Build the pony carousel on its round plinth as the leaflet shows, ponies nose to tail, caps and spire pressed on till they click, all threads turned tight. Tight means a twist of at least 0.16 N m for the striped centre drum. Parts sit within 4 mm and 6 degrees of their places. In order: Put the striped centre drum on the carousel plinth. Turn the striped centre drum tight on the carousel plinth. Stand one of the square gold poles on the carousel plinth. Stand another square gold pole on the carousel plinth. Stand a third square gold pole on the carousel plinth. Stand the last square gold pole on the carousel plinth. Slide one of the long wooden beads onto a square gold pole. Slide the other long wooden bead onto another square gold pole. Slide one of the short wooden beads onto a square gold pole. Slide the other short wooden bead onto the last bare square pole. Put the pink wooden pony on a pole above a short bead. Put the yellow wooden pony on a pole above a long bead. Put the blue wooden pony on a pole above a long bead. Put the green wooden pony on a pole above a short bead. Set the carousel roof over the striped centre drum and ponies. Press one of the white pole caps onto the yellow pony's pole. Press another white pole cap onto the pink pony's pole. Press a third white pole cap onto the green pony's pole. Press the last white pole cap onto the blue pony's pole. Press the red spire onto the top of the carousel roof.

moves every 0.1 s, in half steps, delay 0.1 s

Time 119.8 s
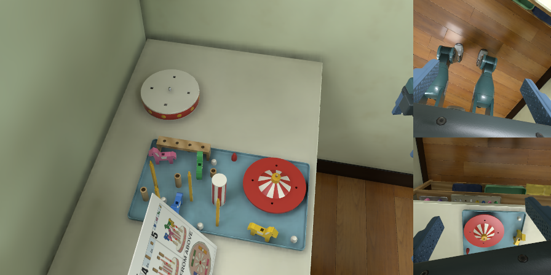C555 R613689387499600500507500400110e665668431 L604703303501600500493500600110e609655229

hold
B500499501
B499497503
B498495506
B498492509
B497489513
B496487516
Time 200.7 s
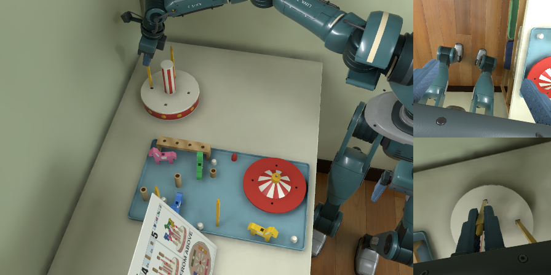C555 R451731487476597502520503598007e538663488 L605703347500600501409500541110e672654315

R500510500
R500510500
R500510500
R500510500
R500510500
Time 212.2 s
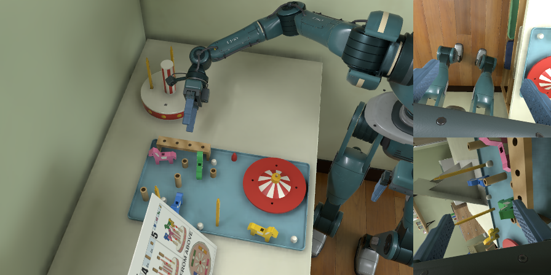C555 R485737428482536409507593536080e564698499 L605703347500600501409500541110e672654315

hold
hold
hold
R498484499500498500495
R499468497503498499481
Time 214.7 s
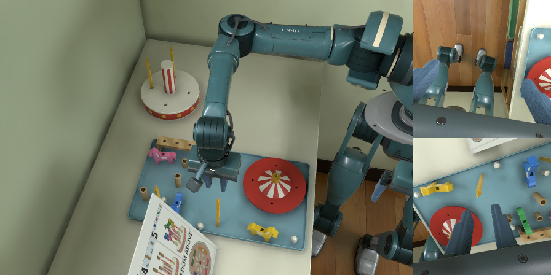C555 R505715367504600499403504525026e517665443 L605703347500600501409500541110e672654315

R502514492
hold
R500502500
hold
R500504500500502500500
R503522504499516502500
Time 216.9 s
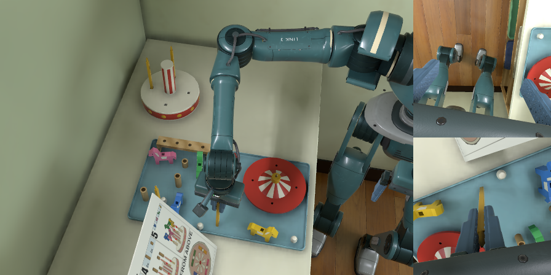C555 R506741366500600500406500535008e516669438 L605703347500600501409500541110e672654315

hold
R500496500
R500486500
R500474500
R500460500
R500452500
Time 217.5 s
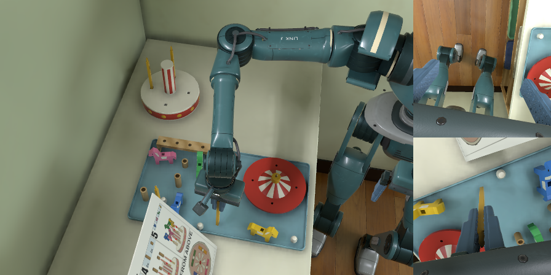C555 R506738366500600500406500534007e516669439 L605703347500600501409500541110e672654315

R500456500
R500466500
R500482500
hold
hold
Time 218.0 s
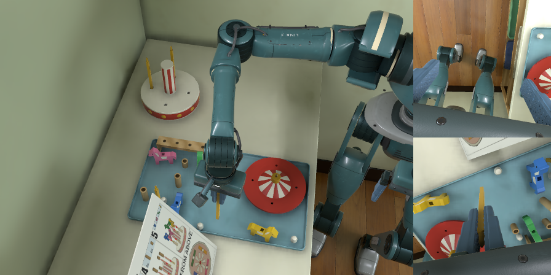C555 R506728366500600500406500534007e517667440 L605703347500600501409500541110e672654315

R497492510
R495484529
R489480557500498500500
R483480583500496500500
R479478606500496500500
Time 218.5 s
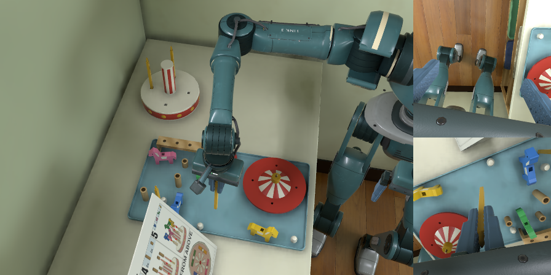C555 R505725374500600500406500533007e517667446 L605703347500600501409500541110e672654315

R477476618501496498500
R477474623501496498500
R475476622500494500500e549518594
R477480614e549522582
R481486598501496498500
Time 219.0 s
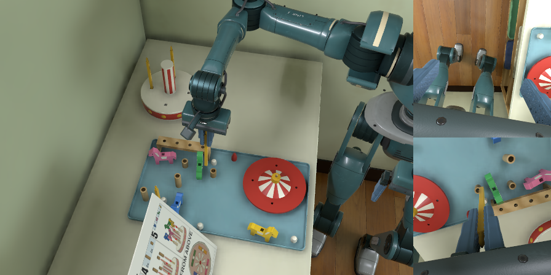C555 R498719406500600499404500529007e527670473 L605703347500600501409500541110e672654315

R485492575
R489500557503498499500
R488506561502498501500
R483510579e539512542
R481512600500496500500e548516546
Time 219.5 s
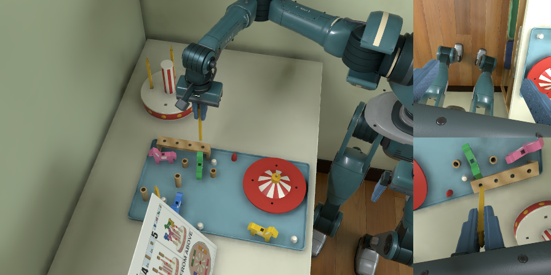C555 R494719425500600499404500527007e536673486 L605703346500600501409500541110e672654315

R479516615500494500500e553514546
R476518624e556506545
R476518624502496501500e546506534
R475516626502494501500e540508527
R477516623500494500500
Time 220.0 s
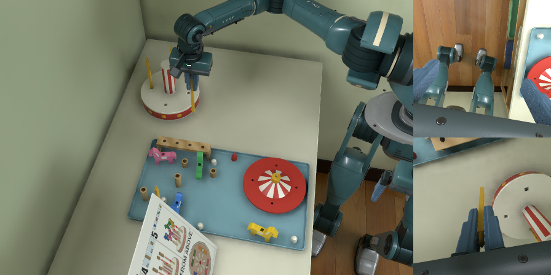C555 R488723457500600499403501523007e550676498 L605703347500600501409500541110e672654315

R480516608
R483514588502496501500
R489520557e509508504
R494524530
R497516510
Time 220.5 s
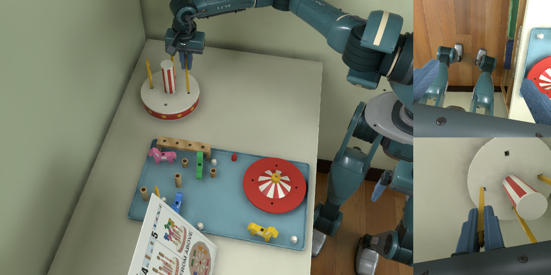C555 R484729479500600498402500520007e556676501 L605703347500600501409500541110e672654315

hold
hold
R500500500
R500502500
R501506503
R500508504
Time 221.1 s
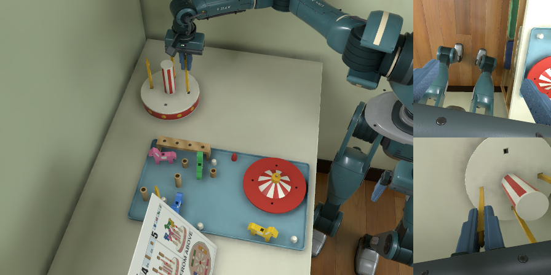C555 R483730480500600499402500520007e556677501 L605703347500600501409500541110e672654315

R500510504501498498500
R501510503
R501510503
R501510503
R500512500
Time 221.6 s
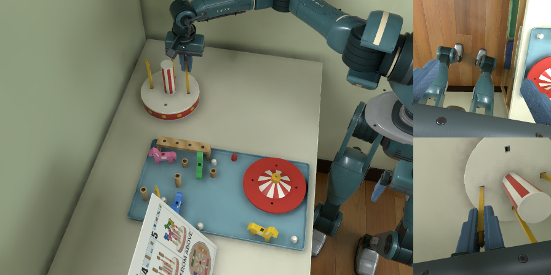C555 R484732481501600499402501519007e556677501 L605703347500600501409500541110e672654315

R500512500
R500512500
R500516500
R500518500500500500500
R500512500
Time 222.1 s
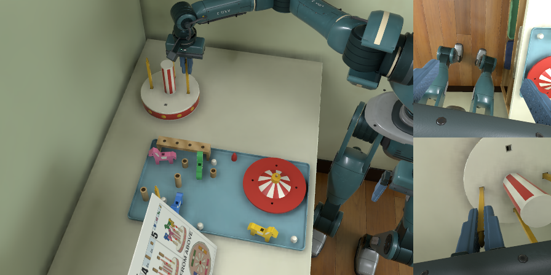C555 R484736481500600499402501519007e556678501 L605703347500600501409500541110e672654315

R501510498
R500510500
R500512500
R500510500
R500506500
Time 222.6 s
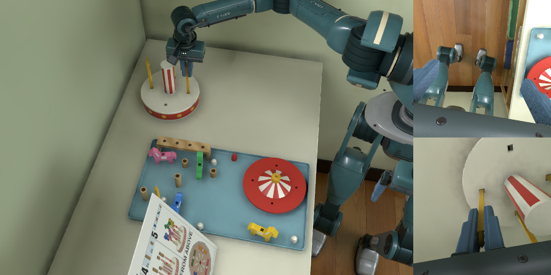C555 R484739481500600499402500519007e556678501 L605703347500600501409500541110e672654315

hold
hold
R500502500500500500513
hold
hold
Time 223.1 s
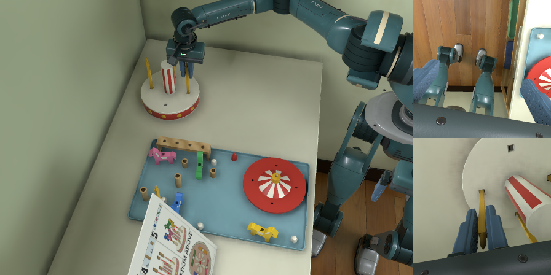C555 R484739481500600499402500519017e556679501 L605703347500600501409500541110e672654315

hold
R500488500
R498466499e504498502
R499440497e497490501
R499418497e499480502
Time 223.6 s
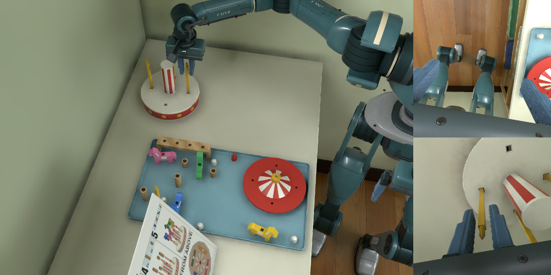C555 R484735481500600499402500519020e556678501 L605703347500600501409500541110e672654315

R500418496500500500503
R498442490
R495468470496502500504
R488488443493504501500
R485498412490506502500e471510481
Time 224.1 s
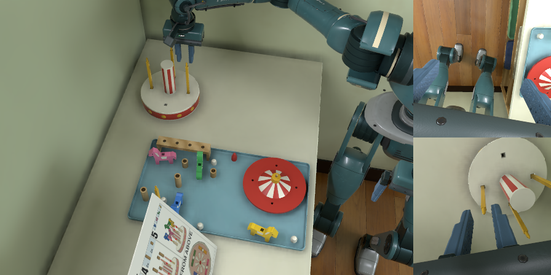C555 R483719477500600497402500520026e555674501 L605703347500600501409500541110e672654315

R481500386485506504500e463512475
R477500370484508505500e454514466
R476500368484508505500
R476498368482508505500
R477498366482508505500e451498455
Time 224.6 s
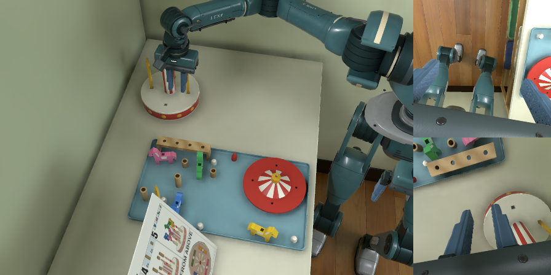C555 R478719445496599485403500526026e545676494 L605703347500600501409500541110e672654315

R477498366484508505500e451496451
R477498366484508505500e451490446
R475498365483508507500e452486443
R476498368483508507500
R476496368483508507500
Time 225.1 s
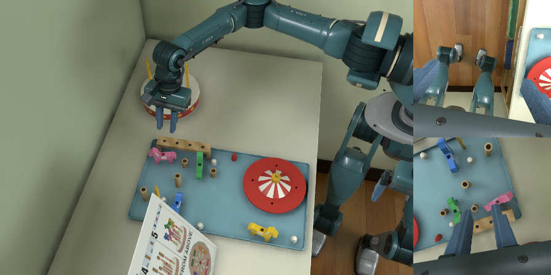C555 R472718409490595471406500533026e531673480 L605703347500600501409500541110e672654315

R475498369484506505500
R476498377484506505500
R481500395486506506500
R485504426490506506500
R490516457
